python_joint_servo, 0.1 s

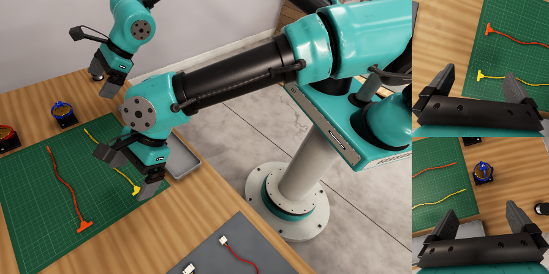R joints -3 56 61 152 -27 0, 877 -119 963, 63 9 -77, 26 -96 10, 94. L joints -4 55 64 128 -44 59, 827 188 926, 46 25 -85, 46 -89 0, 94. Camera 776 468 1351, -24 -62 -75, -95 29 6
right.servo_j([-0.055, 0.974, 1.064, 2.650, -0.471, 0.000])
right.gripper.move(0.094)
left.servo_j([-0.064, 0.953, 1.111, 2.231, -0.772, 1.036])
left.gripper.move(0.094)

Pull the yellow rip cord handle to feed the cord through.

right.servo_j([-0.064, 1.106, 0.825, 2.686, -0.566, 0.070])
left.servo_j([-0.064, 0.952, 1.114, 2.227, -0.767, 1.038])
